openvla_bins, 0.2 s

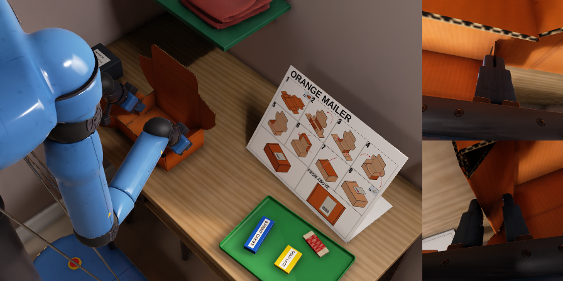R -82 2 1677, 24 12 96, -68 -69 25, 29. L -227 -108 1796, 38 22 90, -72 -54 44, 2. Base. Camera 1381, 0 -63 -78

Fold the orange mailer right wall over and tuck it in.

127 133 134 109 142 117 68 128 128 128 128 128 128 0 128 128 128
